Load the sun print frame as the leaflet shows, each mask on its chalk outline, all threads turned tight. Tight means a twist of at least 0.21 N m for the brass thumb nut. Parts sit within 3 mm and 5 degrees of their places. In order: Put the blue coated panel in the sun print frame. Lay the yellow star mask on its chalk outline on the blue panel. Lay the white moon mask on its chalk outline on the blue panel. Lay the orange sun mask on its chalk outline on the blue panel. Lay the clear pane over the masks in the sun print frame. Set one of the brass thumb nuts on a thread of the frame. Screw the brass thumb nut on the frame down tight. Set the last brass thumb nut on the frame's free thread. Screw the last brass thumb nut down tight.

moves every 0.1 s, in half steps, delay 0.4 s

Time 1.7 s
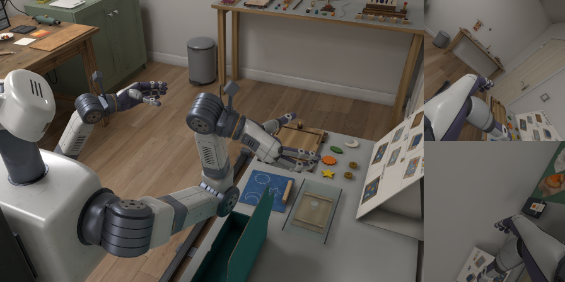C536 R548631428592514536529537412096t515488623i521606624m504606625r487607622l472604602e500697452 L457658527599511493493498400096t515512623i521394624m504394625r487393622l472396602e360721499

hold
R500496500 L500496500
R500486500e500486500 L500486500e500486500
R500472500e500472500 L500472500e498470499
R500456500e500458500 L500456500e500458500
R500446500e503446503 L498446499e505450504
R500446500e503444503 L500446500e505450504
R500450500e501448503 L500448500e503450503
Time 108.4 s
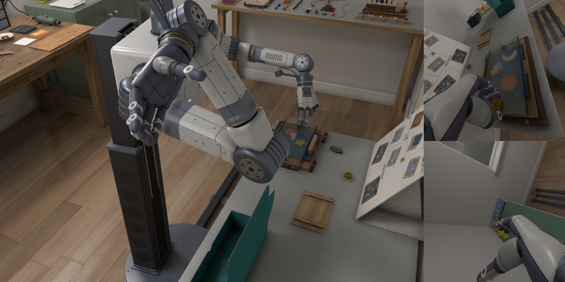C536 R483574374538495408423553465096t515488623i521606624m504606625r487607622l472604602e524636420 L585722581500600501508499600019t515471624i524437625m506438625r490459557l479460552e518669639

L500498500501434498500t499500500i501500500m500500501r500501501l500501501
L499500502500396500500t500502500i501498500m500498500e420492551
L499500502500380500500t501504500i500496500m500496500
L500500500500378500500t502506500i500493500m500492499r500500502l500500502
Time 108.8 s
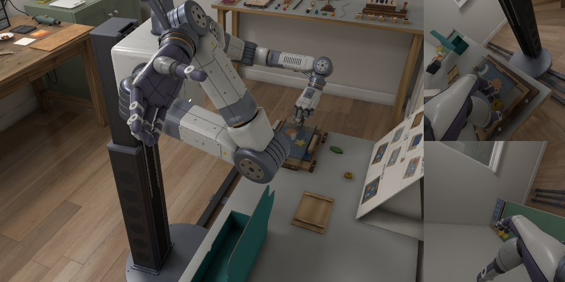C536 R483574374538495408423553465096t515488623i521606624m504606625r487607622l472604602e524636420 L585722581500600500566500575019t515471624i524436625m506438625r490458556l478459551e532671630

L500498500501376498500t501504500m500492499r500501504l500500503e403490540
L499498497499378497500t500502500i500497500l501501503e399532508
L500498500499380497500m500499500r500501506l501502503e406560480
L500500500499382497500l501502503e419580455
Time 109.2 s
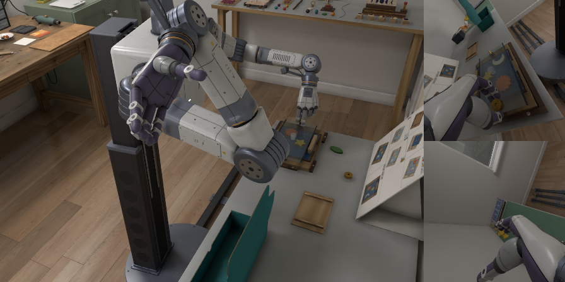C536 R483574374538495408423553465096t515488623i521606624m504606625r487607622l472604602e524636420 L585722581499600501514499599025t515474624i524434625m506435626r490459557l478460552e520670638

L502500501502380496500r500499503
L502500501501378498500r500500502l500500502e453606400
L503498499501376498500
L501498498501376498500t500495500i500504500m500504500l500499502
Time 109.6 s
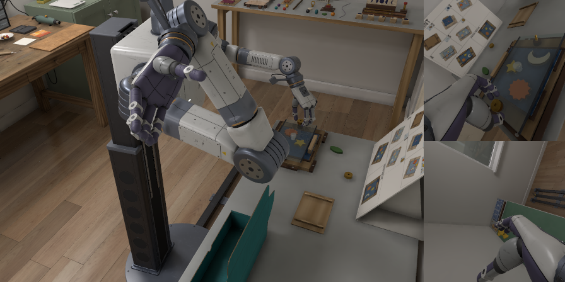C536 R483574374538495408423553465096t515488623i521606624m504606625r487607622l472604602e524636420 L585722581499600500436499577035t515478624i524429625m506427625r490460562l479461555e501674641

L501498498503378499500r500500501
L501498498503398499500i500504500m500504500
L501498498503440499500t500496500i500504500m500504500
Lt500496500i500504500m500504500
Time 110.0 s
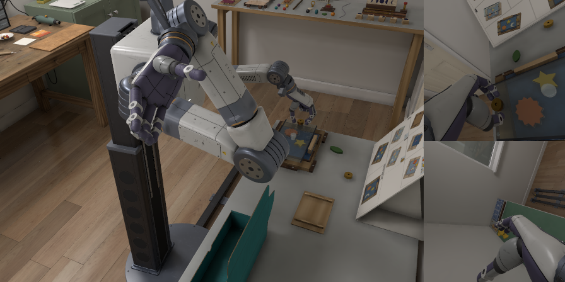C536 R483574374538495408423553465096t515488623i521606624m504606625r487607622l472604602e524636420 L585722581499600499400499506034t515478624i524429625m506428625r490460565l479462558e491693624

L499500502502496501500t500496500i500504500m500504500
Lt499501500i499505500m501500500
Lt499499500i499500500
L500500500500504500500t500492498i499502499m500503499r500500499
